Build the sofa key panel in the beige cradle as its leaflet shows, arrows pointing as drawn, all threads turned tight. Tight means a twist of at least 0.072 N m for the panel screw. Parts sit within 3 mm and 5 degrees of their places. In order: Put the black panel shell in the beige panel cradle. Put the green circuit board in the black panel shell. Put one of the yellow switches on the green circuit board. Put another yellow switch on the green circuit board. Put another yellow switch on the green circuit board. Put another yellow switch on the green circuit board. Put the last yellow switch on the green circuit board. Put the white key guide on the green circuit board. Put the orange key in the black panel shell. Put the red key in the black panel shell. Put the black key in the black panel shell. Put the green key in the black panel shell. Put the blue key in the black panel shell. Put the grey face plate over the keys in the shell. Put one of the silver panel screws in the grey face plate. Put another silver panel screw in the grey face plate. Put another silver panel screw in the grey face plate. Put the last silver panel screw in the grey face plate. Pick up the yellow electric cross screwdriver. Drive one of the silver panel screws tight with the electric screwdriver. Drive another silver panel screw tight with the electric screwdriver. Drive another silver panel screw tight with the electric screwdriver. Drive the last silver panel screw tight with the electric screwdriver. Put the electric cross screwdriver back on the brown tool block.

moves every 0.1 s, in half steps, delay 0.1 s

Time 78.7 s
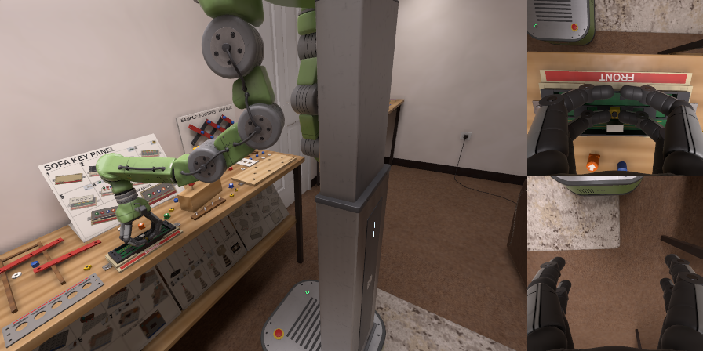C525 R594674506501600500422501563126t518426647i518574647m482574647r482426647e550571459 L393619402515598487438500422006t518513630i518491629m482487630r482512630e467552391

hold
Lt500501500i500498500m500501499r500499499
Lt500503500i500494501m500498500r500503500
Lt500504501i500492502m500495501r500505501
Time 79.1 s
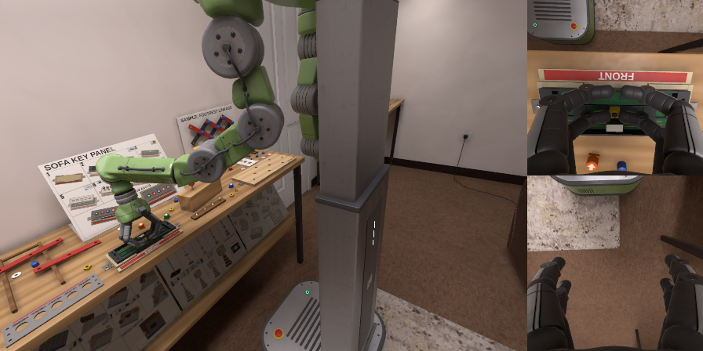C525 R594674506501600500422501563126t518426647i518574647m482574647r482426647e550571459 L393620402515598488438500422007t518513630i518490629m482487630r482512630e467552391

Lm500495501r500505501
Li500496501
Lt500501500
hold
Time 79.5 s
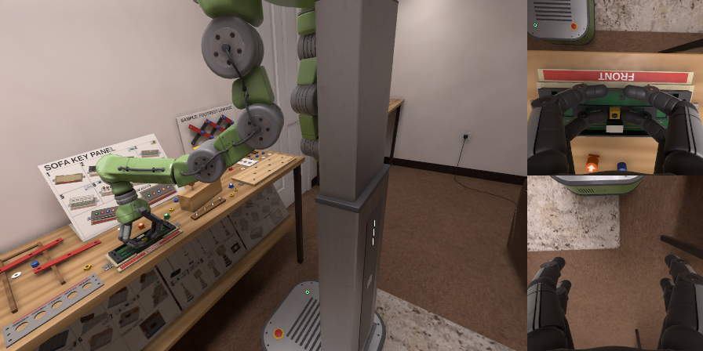C525 R594674506501600500422501563126t518426647i518574647m482574647r482426647e550571459 L393620402515598488438500422019t518517631i518483631m482482631r482517631e467552391

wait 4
L526516492
hold
hold
hold
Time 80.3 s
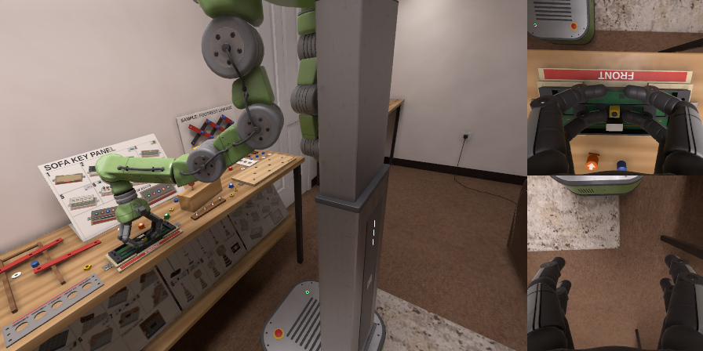C525 R594674506501600500422501563126t518426647i518574647m482574647r482426647e550571459 L393619402515598488438500422019t518517630i518483631m482482631r482517631e467552391

L527518490
L527516490t500497500i500503500m500503500r500497500
Lt500494500i500505500m500505500r500495500
Li500505500m500505500r500495500
Lt500496500i500505500m500505500r500495500
Lt500501500i500502499m500503499r500497499
